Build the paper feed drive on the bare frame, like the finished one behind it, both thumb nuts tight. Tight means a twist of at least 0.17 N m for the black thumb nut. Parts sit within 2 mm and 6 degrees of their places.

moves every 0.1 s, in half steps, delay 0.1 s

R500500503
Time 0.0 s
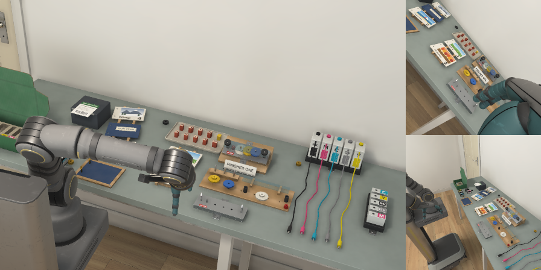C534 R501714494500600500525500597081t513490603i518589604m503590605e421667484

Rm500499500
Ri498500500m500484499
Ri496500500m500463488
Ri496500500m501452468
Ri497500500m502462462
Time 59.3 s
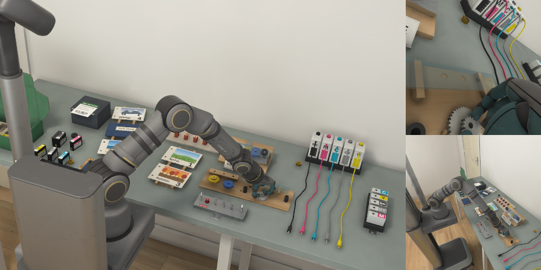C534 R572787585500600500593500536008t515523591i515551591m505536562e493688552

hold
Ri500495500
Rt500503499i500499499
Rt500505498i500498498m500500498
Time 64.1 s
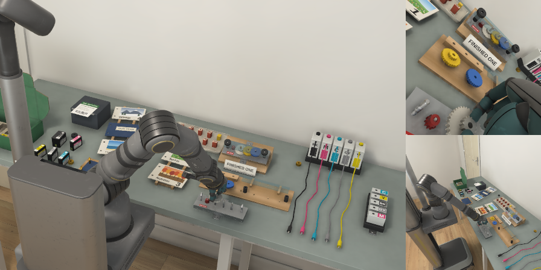C534 R531778570500600500556500583005t515524590i516548591m505537555e486672507

Rm500501498
hold
hold
Rt500500499i501498499
R500500500m500500501
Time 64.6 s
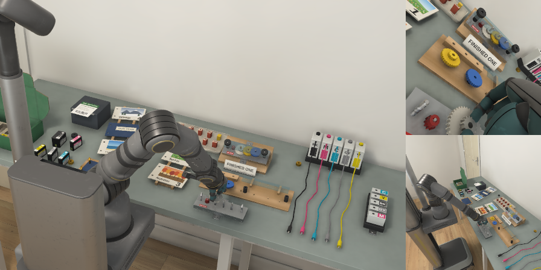C534 R531778570500600500556500583006t515525590i515548591m505538553e486672507

Rm500499502
R498502501
R498504501
hold
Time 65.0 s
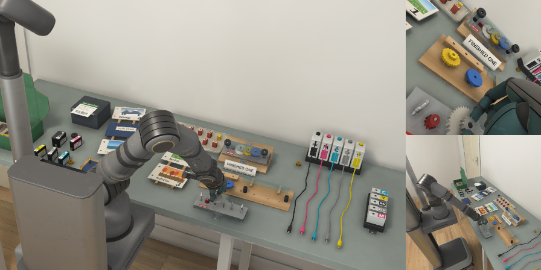C534 R531778570500600500556500583006t515524590i516548591m505537555e486672507

R500506500t500501500m500500501
R501510502t500502500i500497499
R501500502i500496499m500501499
hold
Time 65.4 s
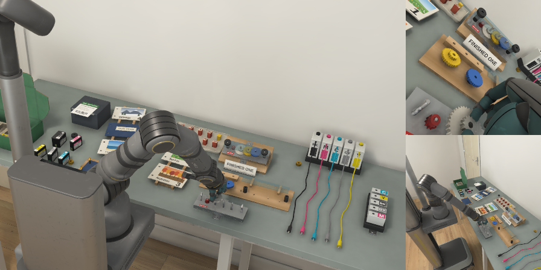C534 R531778570501600500556499583005t515525590i516548590m505537556e486672507

Rm500500498
Rm500500498
Ri501496498
hold
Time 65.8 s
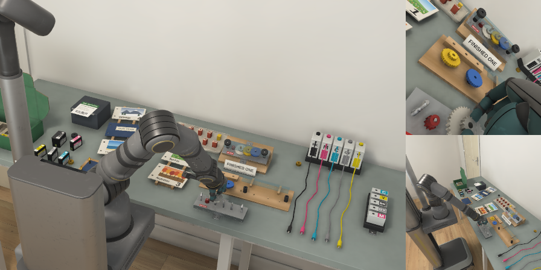C534 R531778570500600500556500583006t515525590i516548591m505537554e486672507

R500498500t501503499i501495497
R501484502
R507472505
R516472513t500500499i500497498
